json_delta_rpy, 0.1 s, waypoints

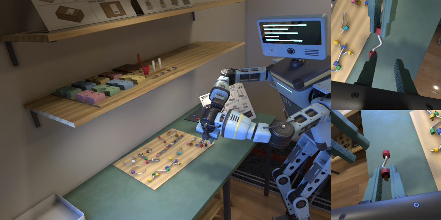R 620 84 191, 46 63 -63, 69 -70 -19, 15. L 629 155 211, -2 -49 -87, -83 49 -26, 32. Base. Camera 828 1302 916, 0 -92 -40, -99 5 -12

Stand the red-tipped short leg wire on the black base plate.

{"right": {"position": {"x": 36.4, "y": -72.0, "z": 20.0}, "rotation": {"roll": 1.4, "pitch": 9.5, "yaw": -13.4}, "grip": 0.00}, "left": {"position": {"x": -72.0, "y": -36.4, "z": 50.0}, "rotation": {"roll": 2.0, "pitch": -1.9, "yaw": -4.3}, "grip": 0.30}, "base": {"forward": -0.2, "left": -0.2, "turn_left": 0.0}}
